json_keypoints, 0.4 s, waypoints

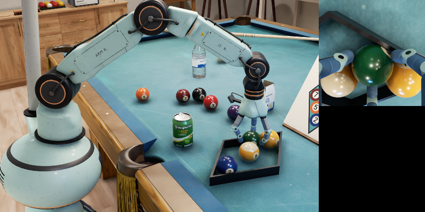R 521 -297 51, 1 0 -100, 96 -26 1, 61, tips 0 -38 147, 34 20 147, -33 19 147. Base. Camera -173 -1098 664, 37 83 -42, 90 -43 -6
{"arm": {"points": [520.5, -296.2, 171.4, 482.2, -286.1, 51.2, 560.1, -307.3, 51.7], "thumb": [0.0, -37.8, 146.7], "index": [34.0, 20.1, 146.9], "middle": [-32.6, 19.2, 146.5]}, "base": [0.0, 0.0, 0.000]}

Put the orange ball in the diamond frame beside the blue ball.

{"arm": {"points": [515.5, -278.5, 222.7, 468.1, -266.4, 102.2, 564.8, -291.8, 103.1], "thumb": [0.0, -47.8, 146.7], "index": [42.0, 25.1, 146.9], "middle": [-41.5, 24.2, 146.5]}}
